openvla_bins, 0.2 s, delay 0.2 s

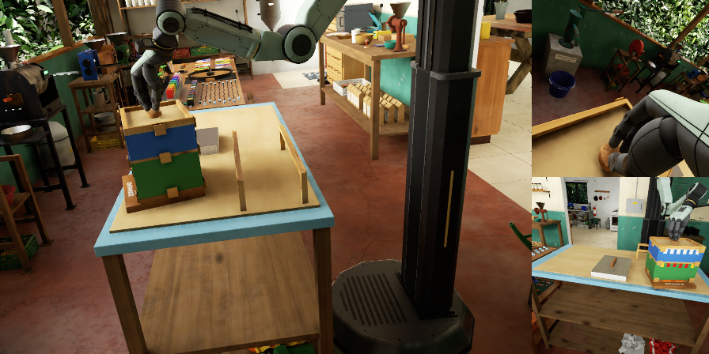R -320 -204 1210, 8 91 40, -76 -20 62, 6, tips 20 43 148, 30 68 149, 8 69 149, -14 49 79. Base. Camera 1403, -8 -91 -40

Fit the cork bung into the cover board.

128 132 130 128 128 128 15 127 124 130 129 131 129 128 130 129 128 128 131 128 128 128
